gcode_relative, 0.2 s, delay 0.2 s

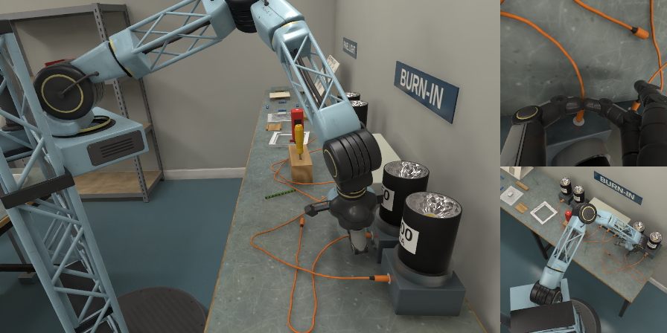R 435 -595 38, 34 14 -93, 62 71 34, 0, tips 0 -13 158, 30 95 176, 0 8 161, -30 95 176. Base. Camera -148 -926 547, 58 69 -43, 74 -67 -8

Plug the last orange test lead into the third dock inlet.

G91 G1 X2.0 Y-2.0 Z-0.5 A0.0 B0.0 C0.0 S0.5
